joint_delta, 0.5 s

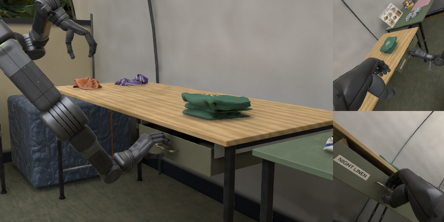R joints 38 32 -82 61 -86 -70 149, 593 -240 688, 94 0 -34, 34 0 94, 29, tips 15 25 124, 21 69 125, 4 70 125, -12 70 122, -27 72 109. L joints 81 31 -53 128 61 -97 50, 415 42 1019, 7 -4 -100, -84 53 -9, 50, tips 15 -14 124, 21 -79 125, 4 -80 125, -13 -80 122, -27 -82 109. Torso joints 233. Base. Camera -121 -1343 1062, 55 82 -18, 83 -55 0

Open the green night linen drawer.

R502495500491499502504494t500505500i500496500m500496500r500496500l500497500 L500500500500500500500499t500500500i500499500m500500500r500499500 B500500500
